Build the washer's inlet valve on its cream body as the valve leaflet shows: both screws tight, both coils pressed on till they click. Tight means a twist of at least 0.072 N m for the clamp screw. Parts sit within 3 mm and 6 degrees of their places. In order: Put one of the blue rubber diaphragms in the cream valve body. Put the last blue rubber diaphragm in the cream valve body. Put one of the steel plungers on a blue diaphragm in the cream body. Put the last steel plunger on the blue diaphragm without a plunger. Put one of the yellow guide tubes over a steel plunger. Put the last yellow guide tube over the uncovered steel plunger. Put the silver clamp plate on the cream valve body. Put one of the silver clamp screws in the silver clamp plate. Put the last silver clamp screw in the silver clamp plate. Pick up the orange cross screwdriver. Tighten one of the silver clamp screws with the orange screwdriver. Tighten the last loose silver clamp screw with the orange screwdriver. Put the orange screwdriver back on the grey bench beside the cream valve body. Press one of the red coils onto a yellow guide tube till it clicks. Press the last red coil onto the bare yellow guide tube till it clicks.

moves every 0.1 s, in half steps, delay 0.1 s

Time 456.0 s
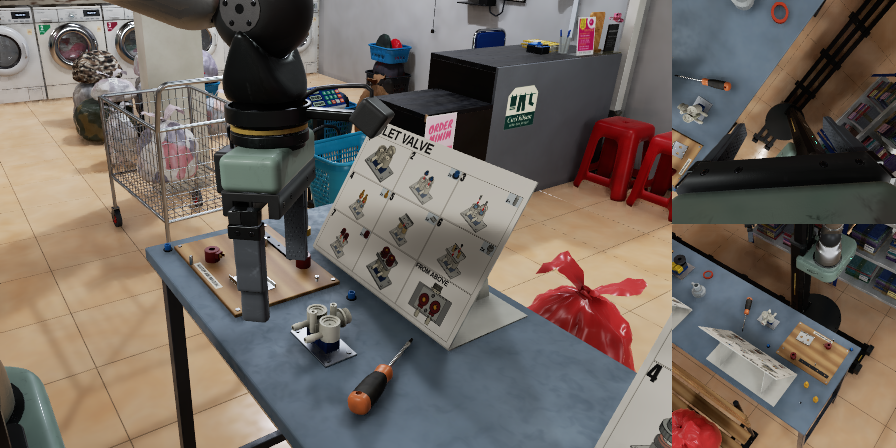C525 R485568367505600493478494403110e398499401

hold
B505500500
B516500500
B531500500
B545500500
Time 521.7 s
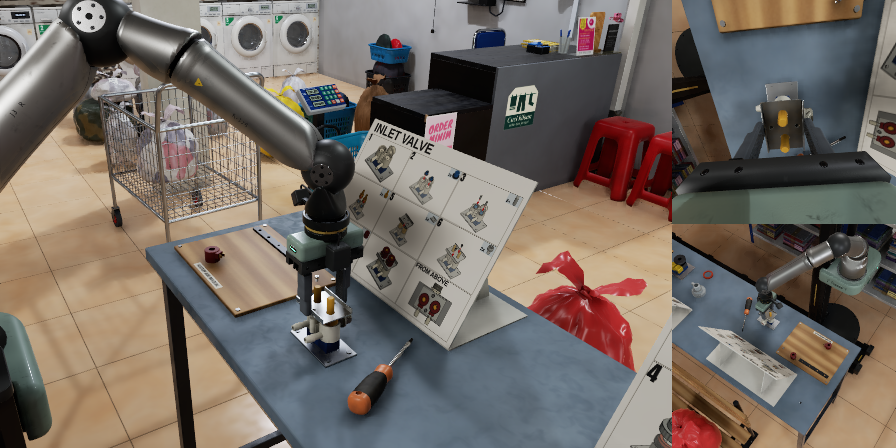C525 R495628450500600500583500556055e416527462

hold
hold
R500502500500500500514
R500502500500500500505
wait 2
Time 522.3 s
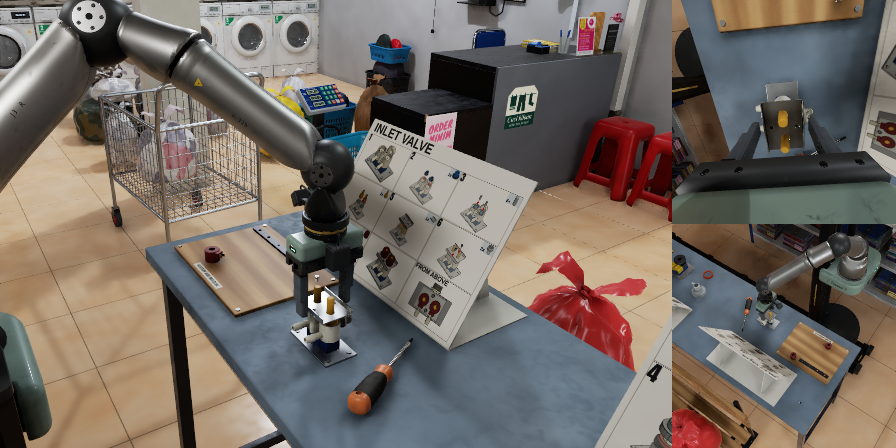C525 R495628450500600500583500556060e416527462

R500500500
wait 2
R500488500
R500472503500502500500
R499460508501508499500
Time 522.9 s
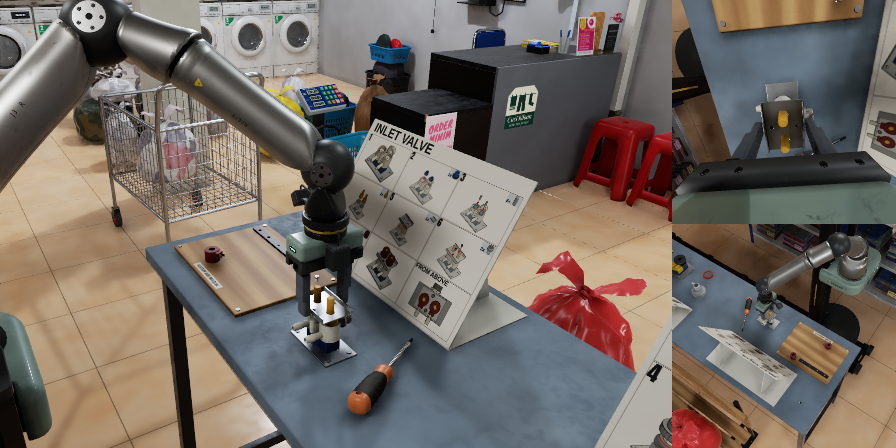C525 R495627450500600500583500555060e415526462

R499460520503518497500
R497480545509538495500
R496504571513558491500
R495518582516568491500
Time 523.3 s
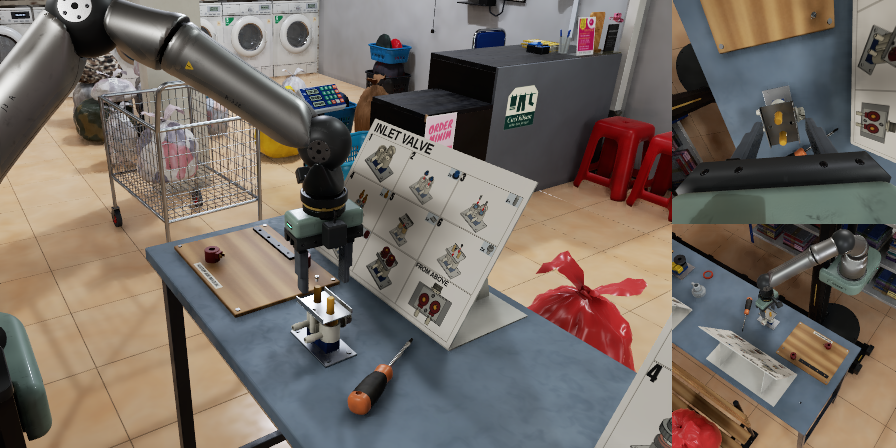C525 R495620456503600504591496541060e412524463

R496520586520570493469
R496522586523570493500
R495522585524570494500
R495522585526570499500
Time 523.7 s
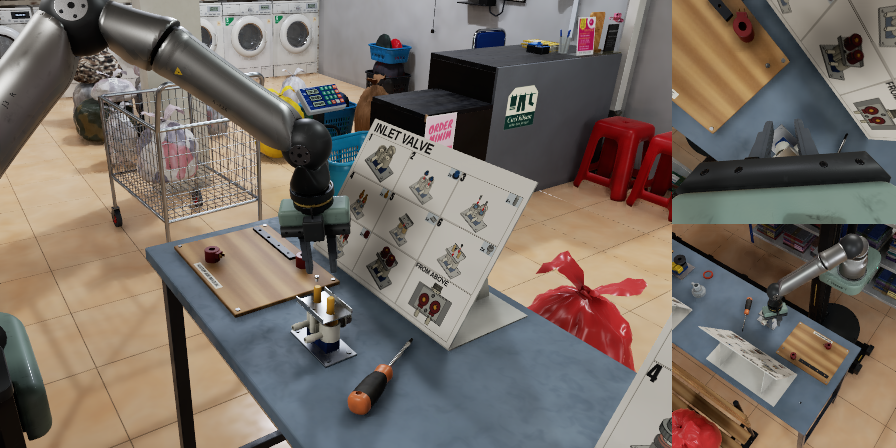C525 R493625477515598516597488480029e404525473

R496522583527566500500
R497526575527558500500
R495528561523548501500
R498530534513528502500
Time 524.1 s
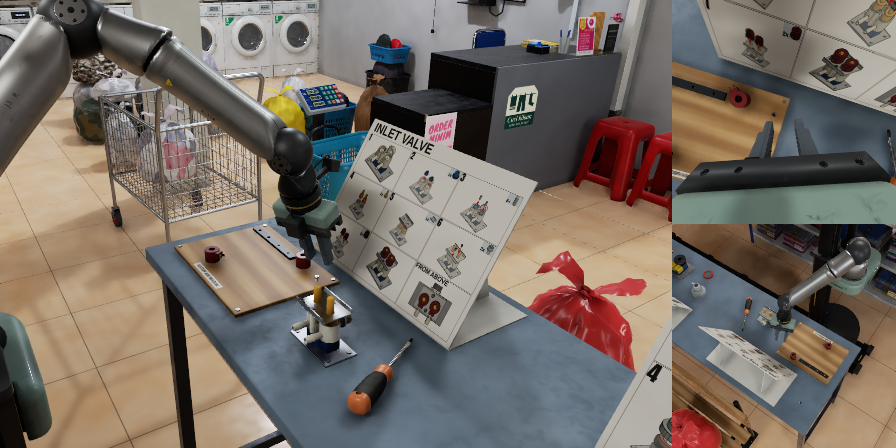C525 R492631495524594525577497436029e401528479

R499526511
R501516501501500499500
hold
hold
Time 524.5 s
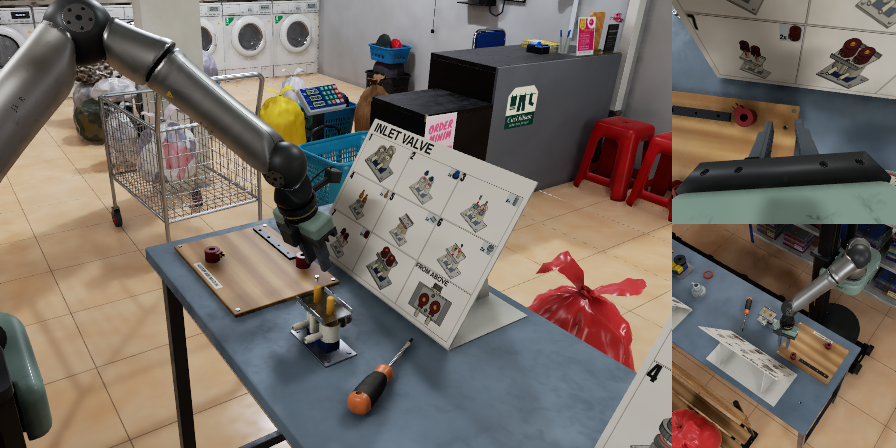C525 R492635497526593527571500430029e402530480

hold
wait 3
R500508500500500500497
R500516500500500500508
R500522500500500500497
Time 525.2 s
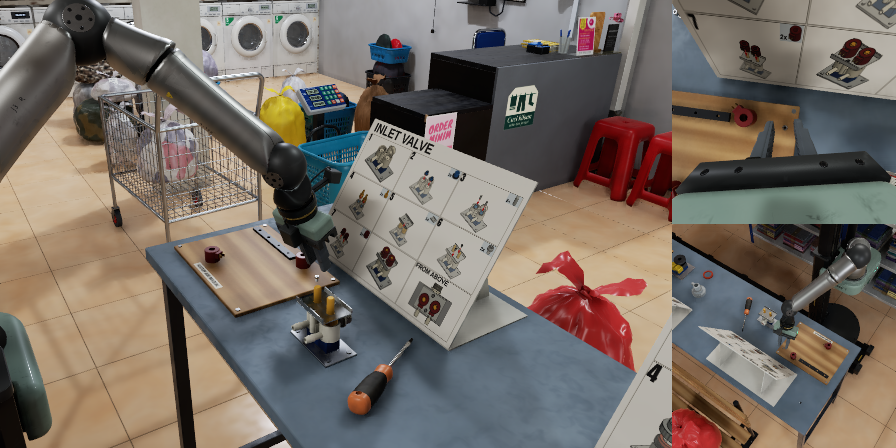C525 R492636497526593527572500430027e403531480

R500526500
R500522500500500500497
R500514500
R500504500500500500497
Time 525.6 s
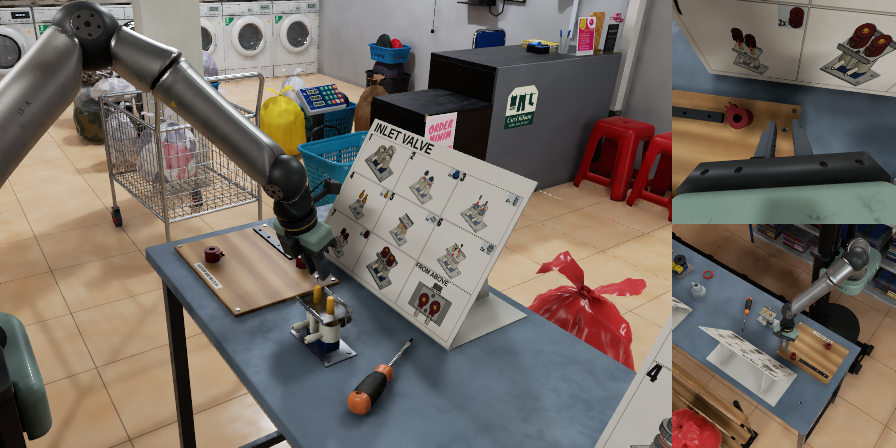C525 R492641497526593527572500430021e405532481

hold
R500500500500500500497
hold
R500500500500500500497
